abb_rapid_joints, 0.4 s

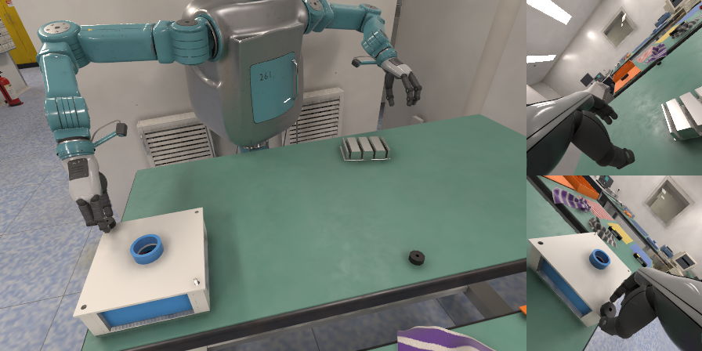R joints 89 131 -99 116 76 -36 20, 254 -618 108, 1 0 -100, 89 -45 1, 20, tips 15 23 124, 16 70 126, 7 45 75. L joints 53 79 -61 139 25 -46 60, 461 239 132, 32 -11 -94, -88 33 -34, 61, tips 15 -9 125, 21 -85 125, 4 -85 125. Torso joints 265. Base. Camera 819 -666 503, -62 53 -57, 69 72 -8
T_ROB_R: MoveAbsJ [89.2,130.8,-99.2,116.1,75.9,-35.8,19.8], vmax, fine, tool0;
T_ROB_R: g_MoveTo 19.5;
T_ROB_R: Set_thumb [15.0,22.8,123.7];
T_ROB_R: Set_index [16.0,70.1,125.8];
T_ROB_R: Set_middle [6.5,44.5,74.6];
T_ROB_L: MoveAbsJ [53.0,78.9,-61.2,139.0,25.5,-45.7,59.5], vmax, fine, tool0;
T_ROB_L: g_MoveTo 60.9;
T_ROB_L: Set_thumb [15.4,-9.1,124.5];
T_ROB_L: Set_index [21.2,-85.0,125.2];
T_ROB_L: Set_middle [4.3,-85.1,125.1];
Set_torso [264.8];
Set_base [0.0,0.0,0.0];

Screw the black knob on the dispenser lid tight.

T_ROB_R: g_MoveTo 4.1;
T_ROB_R: Set_thumb [-1.1,34.4,123.9];
T_ROB_R: Set_index [31.3,58.9,125.5];
T_ROB_R: Set_middle [6.5,44.0,74.2];
T_ROB_L: g_MoveTo 61.1;
T_ROB_L: Set_thumb [15.5,-8.9,124.5];
T_ROB_L: Set_index [21.2,-85.3,125.0];
T_ROB_L: Set_middle [4.4,-85.1,125.1];
